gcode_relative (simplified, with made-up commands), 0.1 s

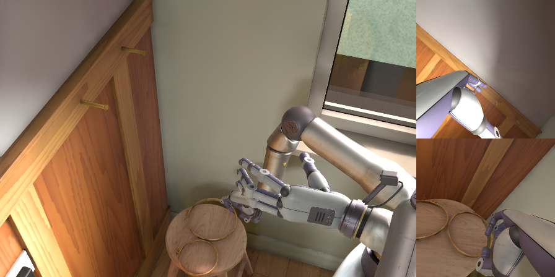R 530 -238 533, 11 2 -99, 99 -12 11, 6, tips 17 31 113, 25 71 114, 5 36 99, -11 31 88. L 286 90 1276, 83 -54 -16, -56 -81 -17, 106, tips 17 12 136, 28 -115 137, 5 -116 138, -18 -116 134. Camera 76 626 1928, 38 -58 -72, -83 -56 0

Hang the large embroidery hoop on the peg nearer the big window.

T1 G91 G1 X0.3 Y-0.6 Z-11.3 A-0.5 B0.1 C1.5 S6.6
